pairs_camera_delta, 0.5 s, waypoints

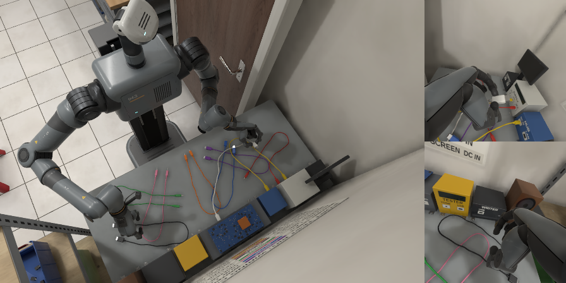R -300 339 1141, 16 24 96, 13 96 -26, 13, tips 17 26 108, 26 67 109, 6 44 75, -13 40 67. L 181 14 1201, 39 87 31, -78 49 -39, 2, tips 16 -33 108, 25 -58 110, 6 -45 64, -13 -42 57. Base. Camera 1342, 7 -35 -93

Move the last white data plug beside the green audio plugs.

R: position x=+0 y=+0 z=+0 rotation rx=+0.0 ry=+0.0 rz=+0.0 thumb thumb_x=+0 thumb_y=+0 thumb_z=+0 index index_x=+0 index_y=+0 index_z=+0 middle middle_x=+0 middle_y=+0 middle_z=+0 ring ring_x=+0 ring_y=+0 ring_z=+0 | L: position x=-92 y=+49 z=-57 rotation rx=-9.5 ry=+7.0 rz=+8.1 grip=-2 thumb thumb_x=+6 thumb_y=-26 thumb_z=-17 index index_x=-2 index_y=+26 index_z=-21 middle middle_x=+0 middle_y=+1 middle_z=+1 ring ring_x=+0 ring_y=+0 ring_z=+0 | base forward=+0 left=+0 turn_left=+0.0
